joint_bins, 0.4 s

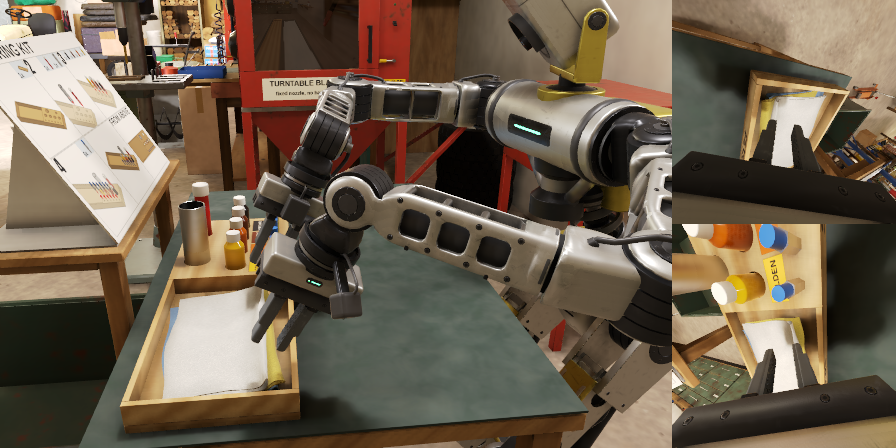R joints 94 10 -93 81 -112 78 -11, 558 17 90, 48 4 -88, -88 10 -47, 25. L joints 75 49 -67 90 -106 72 -60, 582 223 88, 45 -23 -86, 87 -9 48, 22. Torso joints 305. Base. Camera 649 778 453, -24 -90 -37, -96 26 -1

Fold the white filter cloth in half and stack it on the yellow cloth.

138 136 138 157 144 148 144 94 137 144 135 150 145 151 133 92 128 128 128 128
